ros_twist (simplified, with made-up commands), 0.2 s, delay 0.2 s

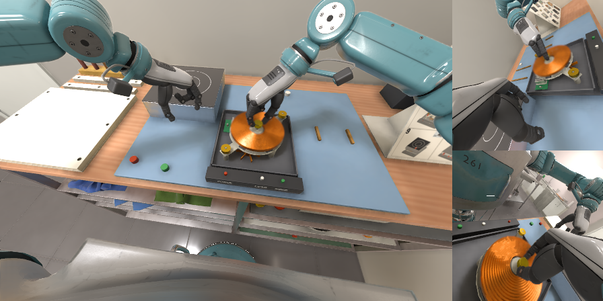R 474 -40 103, 0 0 -100, -41 91 0, 8, tips 15 31 124, 15 64 125, 7 45 63. L 470 162 120, 0 0 -100, -69 72 0, 40, tips 15 -9 124, 15 -84 125, 6 -43 75. Base. Camera 168 9 392, 57 7 -82, 13 -99 0

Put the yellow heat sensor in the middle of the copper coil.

right_twist: {linear: {x: 0.000, y: -0.004, z: -0.011}, angular: {x: 0.02, y: 0.00, z: 0.02}}
right_gripper: {position: 0.000}
right_thumb: {thumb_x: 0.000, thumb_y: 0.000, thumb_z: 0.000}
right_index: {index_x: 0.000, index_y: 0.000, index_z: 0.000}
right_middle: {middle_x: 0.000, middle_y: 0.000, middle_z: 0.000}
left_twist: {linear: {x: 0.000, y: 0.000, z: 0.000}, angular: {x: 0.00, y: 0.00, z: 0.00}}
left_gripper: {position: 0.040}
left_thumb: {thumb_x: 0.000, thumb_y: 0.000, thumb_z: 0.000}
left_index: {index_x: 0.000, index_y: 0.000, index_z: 0.000}
left_middle: {middle_x: 0.000, middle_y: 0.000, middle_z: 0.000}
cmd_vel: {linear: {x: 0.000, y: 0.000}, angular: {z: 0.00}}
